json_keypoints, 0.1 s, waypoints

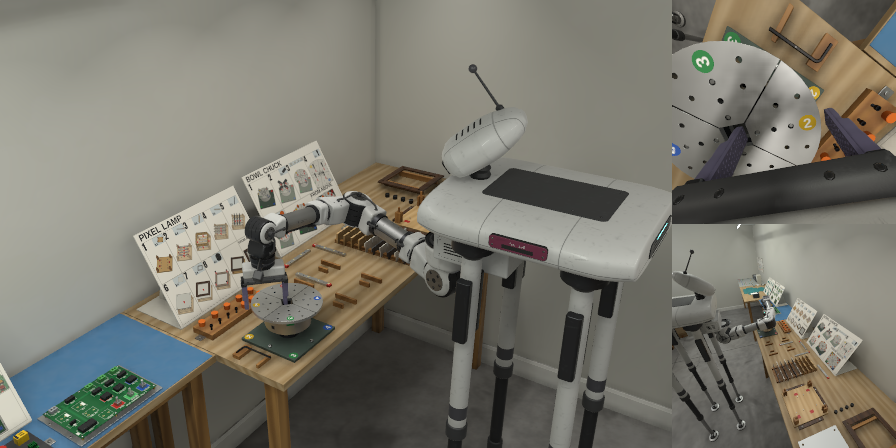R 653 277 977, 0 0 -100, 71 70 0, 96. Base. Camera -488 1559 2063, 51 -73 -45, -82 -57 -2
{"arm": {"points": [653.2, 277.8, 1096.6, 611.9, 236.6, 976.8, 694.6, 318.1, 976.5]}, "base": [0.0, 0.0, 0.000]}

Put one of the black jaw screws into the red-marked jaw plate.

{"arm": {"points": [652.9, 277.9, 1102.6, 611.9, 236.6, 982.7, 694.6, 318.1, 982.6]}, "base": [-0.2, 0.3, 0.000]}
